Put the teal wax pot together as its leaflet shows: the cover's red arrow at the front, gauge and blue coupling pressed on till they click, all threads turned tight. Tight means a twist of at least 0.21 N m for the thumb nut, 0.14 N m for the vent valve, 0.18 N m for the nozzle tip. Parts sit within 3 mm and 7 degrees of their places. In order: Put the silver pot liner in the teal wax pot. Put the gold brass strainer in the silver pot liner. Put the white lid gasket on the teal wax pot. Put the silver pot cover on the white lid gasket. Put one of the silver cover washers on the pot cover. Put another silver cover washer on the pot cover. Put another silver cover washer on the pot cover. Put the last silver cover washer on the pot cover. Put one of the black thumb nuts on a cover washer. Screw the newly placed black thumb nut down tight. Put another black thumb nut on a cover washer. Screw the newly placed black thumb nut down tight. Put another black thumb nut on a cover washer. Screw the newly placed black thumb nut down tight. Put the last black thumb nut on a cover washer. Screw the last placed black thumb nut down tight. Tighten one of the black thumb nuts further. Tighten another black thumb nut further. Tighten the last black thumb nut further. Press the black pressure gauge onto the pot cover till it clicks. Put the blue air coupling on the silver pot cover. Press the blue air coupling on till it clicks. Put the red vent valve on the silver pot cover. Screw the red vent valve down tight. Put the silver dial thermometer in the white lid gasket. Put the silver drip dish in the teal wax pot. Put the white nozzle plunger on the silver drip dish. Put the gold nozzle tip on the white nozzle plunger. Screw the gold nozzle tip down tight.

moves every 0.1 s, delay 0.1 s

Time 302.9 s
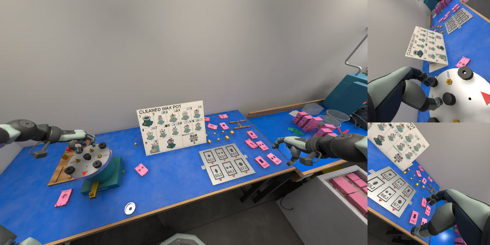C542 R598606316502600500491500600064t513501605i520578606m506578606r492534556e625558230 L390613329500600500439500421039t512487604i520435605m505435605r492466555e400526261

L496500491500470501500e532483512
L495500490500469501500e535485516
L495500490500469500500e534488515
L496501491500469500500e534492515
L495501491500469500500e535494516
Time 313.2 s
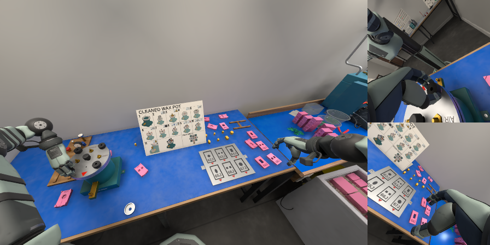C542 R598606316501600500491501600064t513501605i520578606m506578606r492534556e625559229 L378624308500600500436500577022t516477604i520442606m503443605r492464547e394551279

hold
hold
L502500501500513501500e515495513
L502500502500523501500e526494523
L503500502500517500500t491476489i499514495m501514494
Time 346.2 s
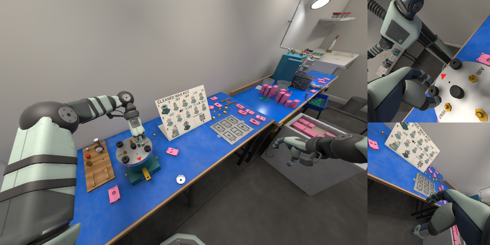C542 R598606316501600500491501600064t513501605i520578606m506578606r492534556e625559230 L444615339499600499442501582033t513483604i520438606m505438605r492466555e425547298

L472498506500470500500
L472499506501470500500
L472500506501470501500
L473500506500470500500
L473501506500470500500
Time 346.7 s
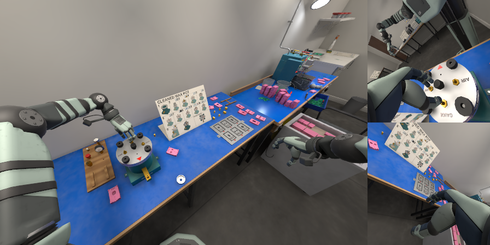C542 R598606316501600500491501600064t513501605i520578606m506578606r492534556e625559230 L429614344499600499407500536034t513484605i520438606m505437606r492466555e412545291

L473503507500470500500
L473503507500470500500
L473504506500470501500
L473504506501470501500
L474507506501470500500
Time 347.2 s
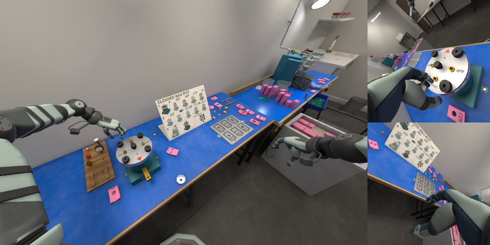C542 R598606316501600500491501600064t513501605i520578606m506578606r492534556e625559230 L415616348500600499402500478034t513484605i520438606m505437606r492466555e404542283

L474511506500470500500
L473515506500471501500
L473517506501471501500
L473518506500470500500
L474518506500470500500e493506496
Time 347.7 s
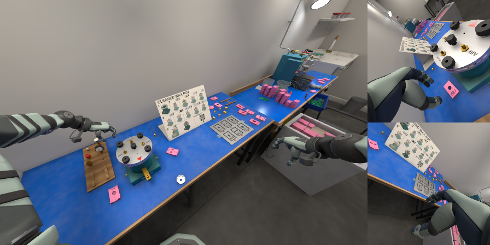C542 R598606316501600500491501600064t513501605i520578606m506578606r492534556e625559230 L400624352500600499430500428034t513484605i520438606m505437606r492466555e400541279

L474518506501470501500
L474518506501470501500
L473518506500469500500
L474518506500470500500
L474518507500470501500
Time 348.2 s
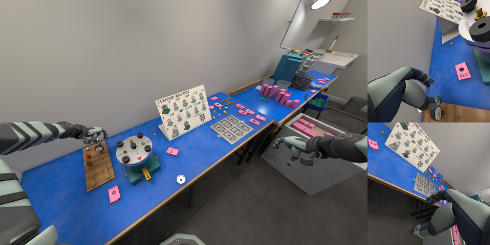C542 R598606316502600500491500600064t513501605i520578606m506578606r492534556e625558230 L385634356501600499482500402034t513484605i520438606m505437606r492466555e397544278

L473518506500470501500
L474518506501470501500
L474518506501470500500
L476518505500472500500
L480517504500477500500
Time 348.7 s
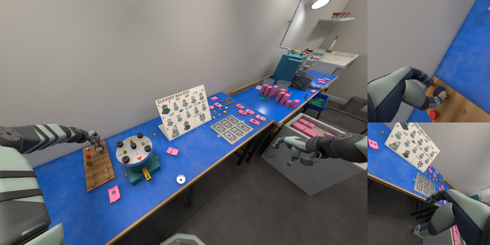C542 R598606316502600500491501600064t513501605i520578606m506578606r492534556e625558230 L370645360500600500539500408034t513484605i520438606m505437606r492466555e399552284

L487514503500484501500
L493510501500491501500
L497505499
hold
hold
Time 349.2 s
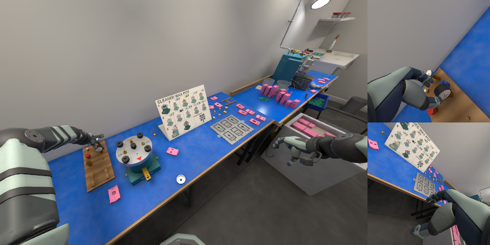C542 R598606316502600500491501600064t513501605i520578606m506578606r492534556e625559230 L365651361499600499557500418034t513484605i520438606m505437606r492466555e401559289

hold
hold
hold
L501499499
L502498499
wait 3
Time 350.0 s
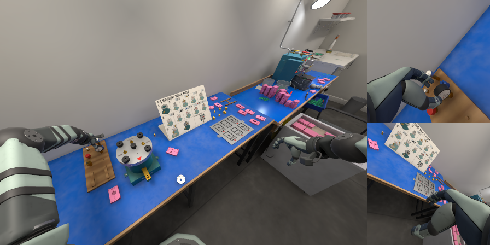C542 R598606316502600500491501600064t513501605i520578606m506578606r492534556e625558230 L365651362499600499557500418034t513484605i520438606m505437606r492466555e401559289

L500503500
L501508501
L501512501
L501514500
L501511499
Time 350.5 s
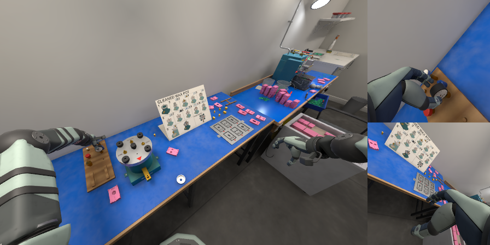C542 R598606316501600500491501600064t513501605i520578606m506578606r492534556e625558230 L366655362499600499557500418034t513484605i520438606m505437606r492466555e402562291

L500507499
L499503499
hold
hold
Lt500497500i500504500m500502500
Lt500494500i500507500m500506500
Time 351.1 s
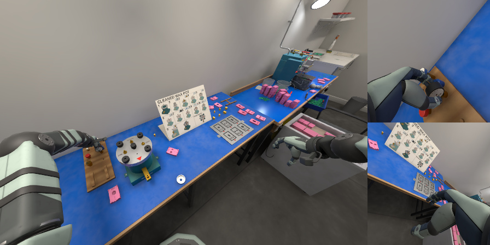C542 R598606316502600500491501600064t513501605i520578606m506578606r492534556e625559230 L366658362499600499557500418034t513484605i520438606m505438606r492466555e402565292

Li500507500
Lt500495500i500507500m500506500
Lt500495500m500506500
Lt500495500
Lt500491498i500505498m500505498r500500499
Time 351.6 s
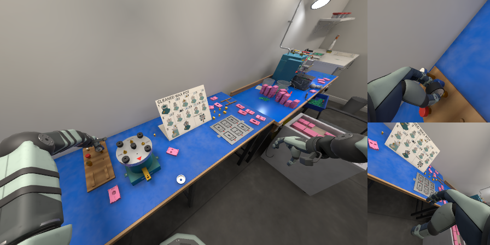C542 R598606316502600500491501600064t513501605i520578606m506578606r492534556e625558230 L366658362499600499557500418018t513477605i520447606m505446606r492466555e402565292

Lt501484494i499511496m500508496r500500497
Lt501485495i499510497
Lt501489497i499508498m500505498
Li499507498r500500498
L501496498t501490497i499506498r500500498
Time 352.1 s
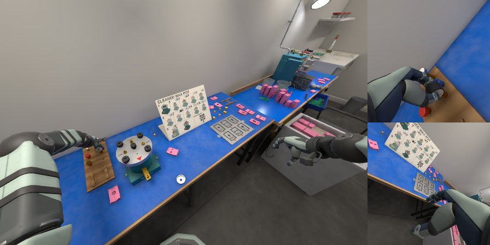C542 R598606316502600500491501600064t513501605i520578606m506578606r492534556e625558230 L366658362499600499557500418014t512475604i520449605m505448605r492466552e402565292

L501491499t501492498i499505499m500503499r500500498
L500484499t501494499i499504499m500502500r500500498
L502478498t501495499i499503499r500499498
L508471498t501496499m500501500r500499499
L515467497t502497499r500499501
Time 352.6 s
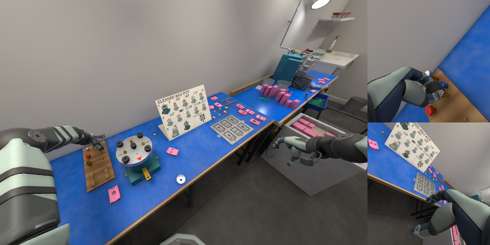C542 R598606316502600500491501600064t513501605i520578606m506578606r492534556e625558230 L366651362499600500557500418015t512475605i520449606m505448606r492465549e402560290

L525466494i500502499r500500502
L533466493t501497499r500501503e507468489
L537467492e509469489
L538468492t501493499i499504499m500502499e514470491
L538468492t501490498i499505499m500503498r500499499e517472491
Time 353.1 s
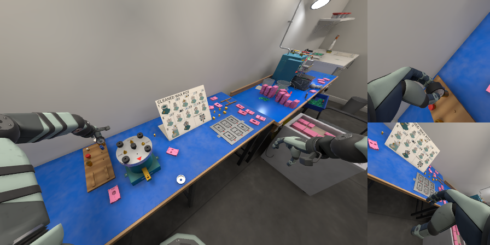C542 R598606316502600500491501600064t513501605i520578606m506578606r492534556e625559230 L382633359499600500557500418015t513476604i521449605m505447606r492466552e405542284

L539468492t501489497i499506498m500504498r500500498
L538468491t501491498i499506499
L538469491t501494498m499502499r500500498
L538469491t501495499i499504499
L538470491t501496499m500501500r500499499
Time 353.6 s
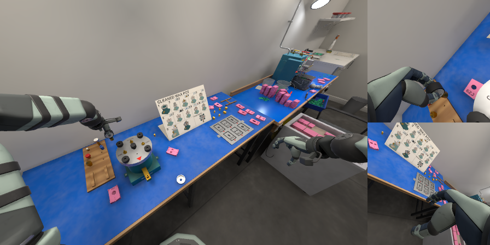C542 R598606316502600500491501600064t513501605i520578606m506578606r492534556e625558230 L403615355499600500558500418014t513475604i520449606m505448605r492466550e415527278

L540475491t501496499i499503499
L541482491t501497499r500500502
L539493491i500502499
L534501492t500497500r500501503
L523506494t500496499i500503499
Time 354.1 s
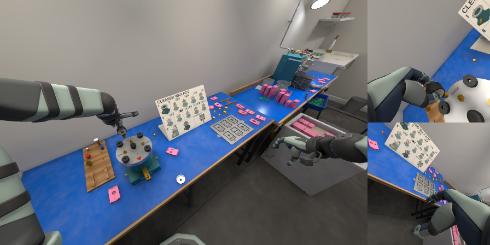C542 R598606316501600500491501600064t513501605i520578606m506578606r492534556e625558230 L425606351499600500558500418015t513476604i520449606m506448605r492465551e427518275

L510507497t500492498i499504499m499502499
L503504498t501493498r500500499
Lt501494499r500499498
L499499499
hold
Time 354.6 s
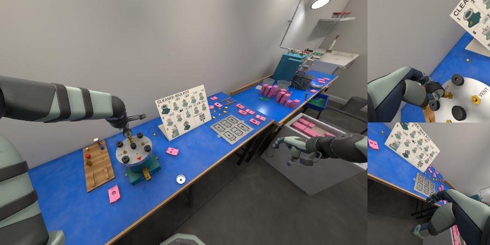C542 R598606316501600500491501600064t513501605i520578606m506578606r492534556e625558230 L430609349500600499558500418015t513476604i520449606m505448605r492465551e431518276

hold
Lt501495499m500501500
L498500499t501496499i500503499
L497500499t501497499r500501501
Lr500501502
Lm501500500
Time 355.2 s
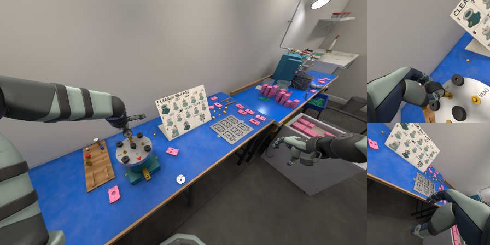C542 R598606316501600500491501600064t513501605i520578606m506578606r492534556e625558230 L430609350500600499558500418015t513476605i520449606m505447605r492465551e430518276

Lt500496499m501501499
Lt500494498
L499501499501499499500t500493498i499504499m500502499r500500499
L499503499t501492498m499503499r500499498
L498505498500498499500t502489497i498506498m499505498r500500498
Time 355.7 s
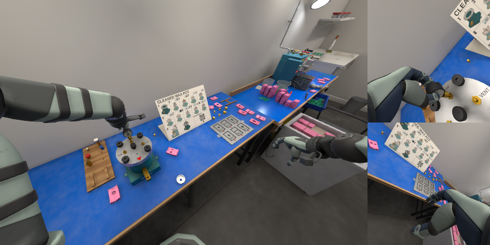C542 R598606316501600500491501600064t513501605i520578606m506578606r492534556e625558230 L430609350500600500558500419015t513475604i521449605m506447605r492466552e430518276

L498506498500497499500t502488497i498507498r500500498
L499506499r500500498
L499505499m500504499
L499504499t501489497r500499498
L499504499t501491498m500503499
